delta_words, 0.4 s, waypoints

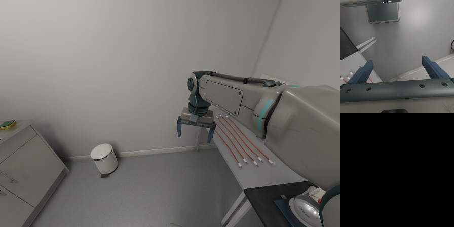R 98 330 349, 0 100 0, -96 0 27, 110. Base. Camera 763, 0 53 85, 100 0 0

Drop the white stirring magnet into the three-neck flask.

R right 1 B501500405
